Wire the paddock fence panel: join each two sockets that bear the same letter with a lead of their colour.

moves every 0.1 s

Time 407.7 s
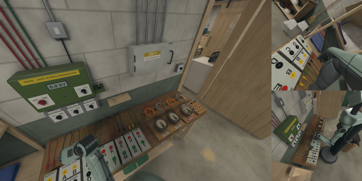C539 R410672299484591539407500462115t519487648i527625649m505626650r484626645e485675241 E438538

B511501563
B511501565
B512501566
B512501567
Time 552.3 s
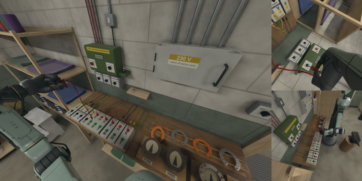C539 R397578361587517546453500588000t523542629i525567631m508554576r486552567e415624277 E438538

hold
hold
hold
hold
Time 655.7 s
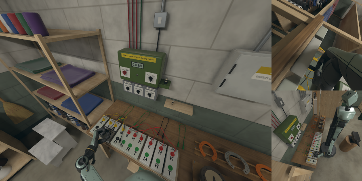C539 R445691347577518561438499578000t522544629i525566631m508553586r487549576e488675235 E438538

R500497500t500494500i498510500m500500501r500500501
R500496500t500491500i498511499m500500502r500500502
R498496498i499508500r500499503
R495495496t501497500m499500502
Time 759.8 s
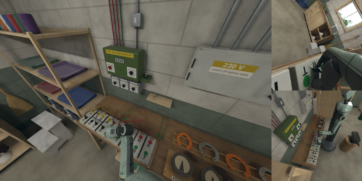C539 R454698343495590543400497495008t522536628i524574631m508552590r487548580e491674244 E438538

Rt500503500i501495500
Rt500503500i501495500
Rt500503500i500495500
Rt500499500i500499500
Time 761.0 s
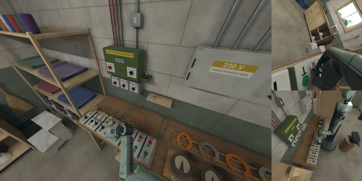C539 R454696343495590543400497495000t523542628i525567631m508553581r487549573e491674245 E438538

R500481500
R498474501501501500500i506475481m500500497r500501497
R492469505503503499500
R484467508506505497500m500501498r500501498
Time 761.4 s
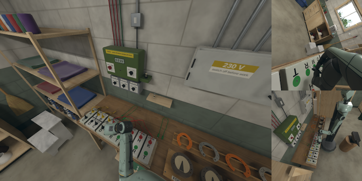C539 R453685344497589545400498497000t523542628i525567631m508553577r486550569e490674249 E438538

R474470513511508496500r500501498
R467475517514511495500
R464479518516513494500
R463481519517513494500
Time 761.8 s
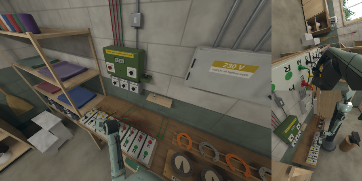C539 R440673352512579560401505514000t523542628i525567631m508554576r486551567e485673250 E438538

R464484519516512494500
R464488519516512494500
R464492519516512494500
R465497518516511494500
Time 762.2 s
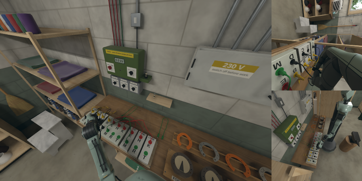C539 R425667361532561572406509534000t523542628i525567631m508554576r486551567e477672253 E438538

R466501518516511494500
R467505518515510494500
R468507517514510495500
R469509517514510495500
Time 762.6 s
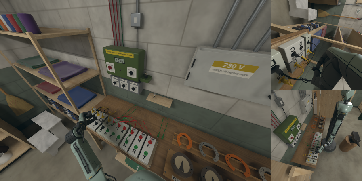C539 R411667369550541576415507552000t523542628i525567631m508554576r486551567e467669256 E438538

R471509517514509495500
R473509515512508495500
R476508514510507495500
R479507513510507496500
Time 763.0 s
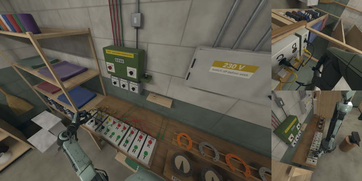C539 R400669376563523574423502564000t523542628i525567631m508554576r486551567e454664262 E438538

R483506510508505497500
R488504507505503498500
hold
R499500500
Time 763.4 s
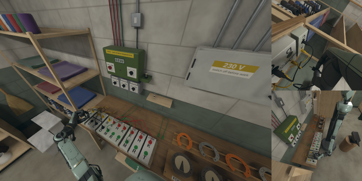C539 R395671379568514572427499569000t523542628i525567631m508554576r486551567e447659265 E438538

hold
hold
hold
hold
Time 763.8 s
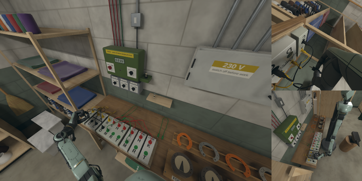C539 R395671379568515572427499568000t523542628i525567631m508554576r486551567e447659265 E438538

hold
R500501500
R500506500
R500514501
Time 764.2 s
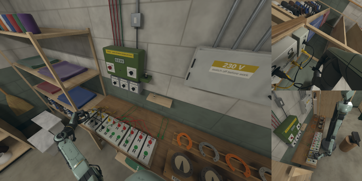C539 R395673379568515572427499568000t523542628i525567631m508554576r486551567e447659265 E438538

R500526501
R499534500
R499535500
R499531500
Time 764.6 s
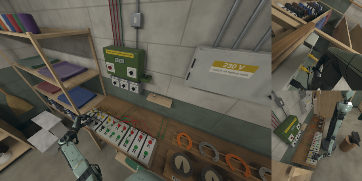C539 R395687379568514572427499569000t523542628i525567631m508554576r486551567e446658266 E438538

R500522500
R500514500
R500508500
R500505500
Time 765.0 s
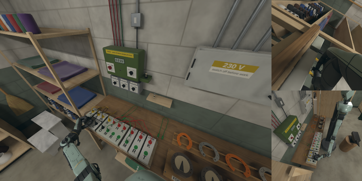C539 R394693379568514572427499568000t523542628i525567631m508554576r486551567e444657268 E438538

hold
hold
hold
R500502500
R500504500
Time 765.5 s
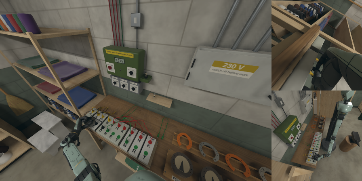C539 R394693379568515572427499568000t523542628i525567631m508554576r486551567e444657268 E438538

R500505501
R500505501
hold
hold
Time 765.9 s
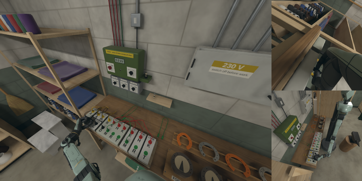C539 R394694379568515572427499568000t522542628i525567631m508554576r486551567e443656268 E438538

R500502500t502520489i504479486
R500501500t501507497i502492496
Rt500499500i499500500
Ri499501500
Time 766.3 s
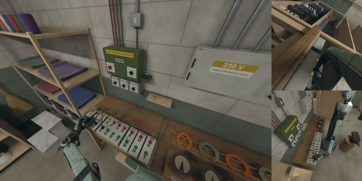C539 R394694379567515572427499568000t522541629i525567631m508554576r486551567e444656268 E438538

R501500500t500499500
Rt500499500i500501500
R501495500499500500500t501497500i500503500
R500489500497500501500t500496500i499504500
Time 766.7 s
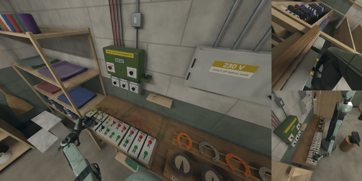C539 R395693379567516572427500568004t523539629i524570631m508554576r486551567e445657267 E438538

R500486500
R500487499t499500500i500503499m500499505r500498505
R500493499t500502500i500501499m500500507r500497507
Rt500503500m500500507r500498509
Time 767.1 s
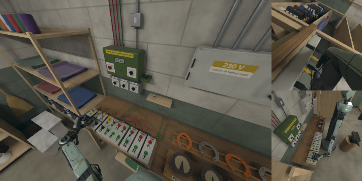C539 R394689379567517572427500568006t522538629i524573630m508553582r487549573e446658266 E438538

Rm500500507r500499507
Rm500500503r500500505
Rt500501500i500498500m500500505r500500503
Rt500504500i501495500
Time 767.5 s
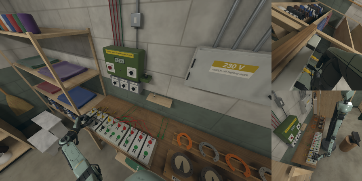C539 R394689379567517572427500568003t522540629i524572631m508553588r487548579e446658266 E438538

R500501500
R500502500t500504500i501495500
R500502500t500503500i500495500
R500505500t500503500i500495500
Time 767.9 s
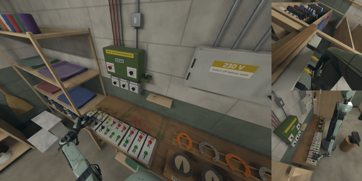C539 R394690379567517572427500568000t522545629i525565631m508553589r487548579e446658267 E438538

R500508500t500504500i500496500
R500510499t501504498i501496498
R501514499t502514491i503486490m500500497r500501497
R501517500t504523484i505477482m500499496r500500496
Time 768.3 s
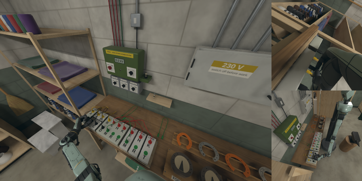C539 R394691379567517572427499568000t522545629i525565631m508553588r486549578e444657268 E438538

R501517500t505526482i506475480
Rt505527482i506474480m500500496r500500497
R501517501m500500496r500500497
Rt505527481m500500496r500500497
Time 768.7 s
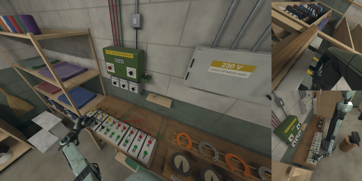C538 R393692380567517572427498568000t522545629i525565632m508552583r487549574e443657269 E438538

Rm500500496r500501497
Rt504522486i505479485m500500498r500500498
Rt501508496i501492496m500500501r500500501
R502515501t500499500i500501500
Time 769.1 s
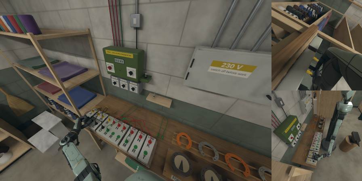C538 R393691380567517572427498568000t522545629i525565632m508552581r487549572e443657269 E438538

R502512501m500500502
R502509501t500498500
R501505501i500502500
R501501500t500496500i499504501
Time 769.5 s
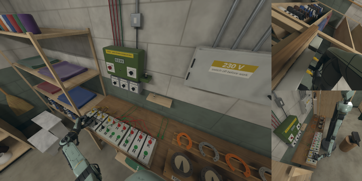C539 R394691379567517572427500568000t522544629i525566631m508552582r487549573e445657267 E438538

R501498500t500494500i498510500m500500502r500500502
R501496500t500491500i498514500m500499504r500500504
R500495499t500494500i499509499m500500505r500500505
R498496498t501498500i500503500m500500505r500500504
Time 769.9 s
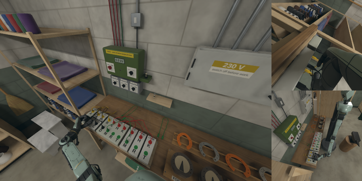C539 R394690379567517572427500568011t522535629i523578631m508552587r487549578e446658267 E438538

R495494495i500499500
R492491492i500498500
R491483489r500500501
R491473489
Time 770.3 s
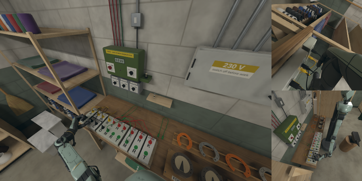C539 R391684375567517572427500568009t522536629i523577631m508552589r487549579e445658265 E438538

R499469490499500502500
R511470491497501504500
R526477494495502506500
R536485497494502508500
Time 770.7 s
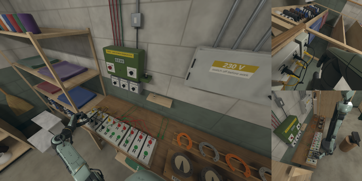C539 R398672371566527570428499569009t522536629i523577631m508552589r486549580e450662261 E438538

R545492497493501509500
R553495498492502511500
R558497498492503513500
R561497498491503513500
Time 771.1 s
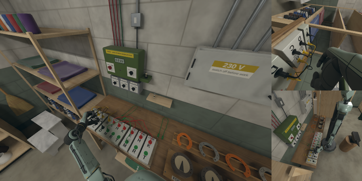C539 R422671370561547564430494571009t523536629i523577631m508552589r486549580e465669256 E438538

R563497498490502514500
R563497499490502514500
R561497499490503513500
R557498498490503513500
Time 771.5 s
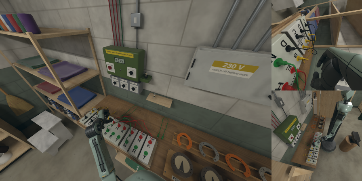C539 R449671369550569553433491574009t523536629i523577631m508552589r486549580e479672252 E438538

R553499499491502512500
R551499499491502511500
R550498499491502511500
R549498499492502511500
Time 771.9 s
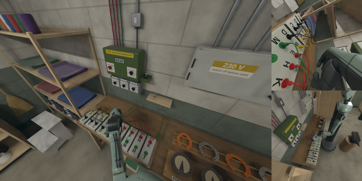C539 R472671367537583542437489577009t523536629i523577631m508552589r486549580e486673253 E438538

R549499499492503511500
R549499499492503511500
R550499499491502511500
R551499500491502511500
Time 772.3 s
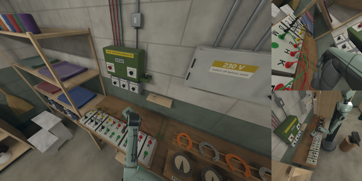C539 R493671366522593530441488580009t523536629i523577631m508552589r486549580e493672259 E438538

R553499500491502511500
R556499499491502512500
R557499498491502512500
R553500499492502510500
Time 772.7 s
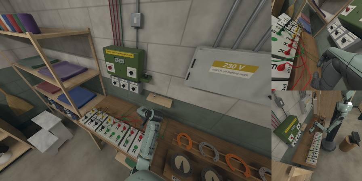C539 R517671365505598517445489583009t523536629i523577631m508552589r486549580e506668268 E438538

R546500499493501509500
R532499499495501506500
R519499499497501503500
R508500500498501501500
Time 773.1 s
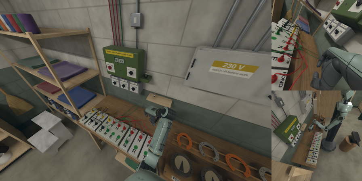C539 R530671365496599510447489584009t523536629i523577631m508552589r486549580e515663273 E438538

hold
hold
hold
B499500500
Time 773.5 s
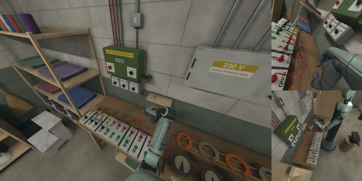C539 R530671365496599510447490584009t523536629i523577631m508552589r486549580e516663274 E438538

B492500500
B479500500
B467500500
B457500500
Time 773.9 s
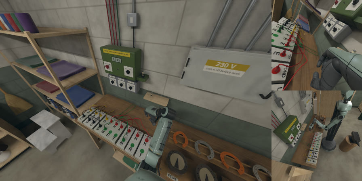C539 R530671365497599510447490584009t523536629i523577631m508552589r486549580e514663275 E438538

B451500500
B449500499
B452500499
B458500500
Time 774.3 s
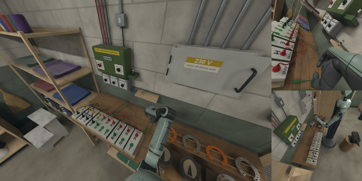C539 R530671365496599510447490584009t523536629i523577631m508552589r486549580e513663275 E438538

B468500500
B480500500
B492500500
hold
